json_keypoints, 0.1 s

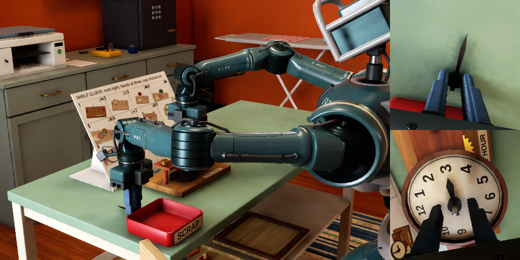R 534 1 109, 0 0 -100, -99 15 0, 33. L 547 273 19, 0 1 -100, -15 -99 0, 18. Base. Camera -147 1251 604, 44 -84 -30, -89 -46 0
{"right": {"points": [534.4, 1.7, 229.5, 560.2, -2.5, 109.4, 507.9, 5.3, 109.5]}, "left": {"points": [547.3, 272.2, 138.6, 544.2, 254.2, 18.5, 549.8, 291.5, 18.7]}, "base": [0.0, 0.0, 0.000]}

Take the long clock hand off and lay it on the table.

{"right": {"points": [534.7, 1.3, 216.9, 560.6, -2.8, 96.8, 508.3, 4.8, 96.9]}, "left": {"points": [547.4, 272.4, 132.2, 545.9, 263.0, 12.1, 548.9, 283.0, 12.2]}, "base": [-0.2, -0.1, 0.000]}
